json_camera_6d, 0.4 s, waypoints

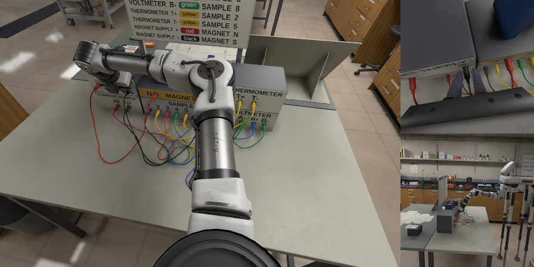R -276 -165 749, 10 18 98, 98 14 -12, 22. Base. Head 12 49. Camera 598, 0 -66 -75
{"arm": {"position": [-0.276, -0.165, 0.749], "rotation": [0.157, -0.974, 0.165, 0.983, 0.138, -0.124], "gripper": 0.022}, "base": [0.000, 0.000, 0.000], "head": [0.209, 0.849]}

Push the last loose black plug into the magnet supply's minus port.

{"arm": {"position": [-0.265, -0.168, 0.715], "rotation": [0.160, -0.973, 0.166, 0.982, 0.139, -0.129], "gripper": 0.022}, "base": [0.000, 0.000, 0.000], "head": [0.211, 0.847]}
